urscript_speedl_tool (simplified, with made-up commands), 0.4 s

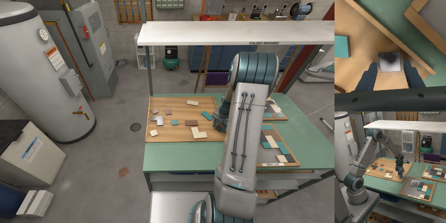R 308 689 524, 0 100 0, 72 0 -69, 48. Base. Camera 717, 0 72 69, 100 0 0

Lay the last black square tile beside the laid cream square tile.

speedl(in_tool([0.000, 0.001, 0.002, 0.00, 0.00, 0.00]), a=5)
rq_move(237)
set_base([0.000, 0.000, 0.000])
